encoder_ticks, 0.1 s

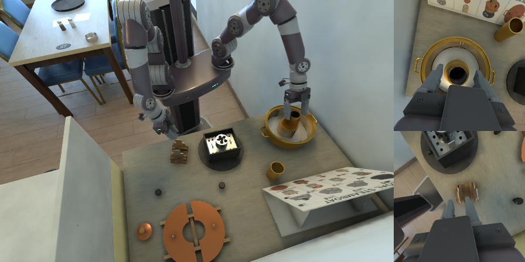R joints 33 -3 24 130 39 33 -121, 312 -261 150, 21 27 -94, 81 -59 1, 28. L joints 16 31 0 112 47 20 -74, 530 266 152, 44 -13 -89, -27 -96 1, 76. Torso joints 646. Base. Camera 795 -389 877, -50 26 -83, 52 85 -5
2425,2019,2326,3526,2494,2421,671,28,2229,2399,2043,3325,2586,2270,1207,76,646,0,0,2048

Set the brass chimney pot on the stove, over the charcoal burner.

2425,2019,2326,3526,2494,2422,671,28,2229,2400,2053,3324,2614,2262,1177,76,646,0,0,2048
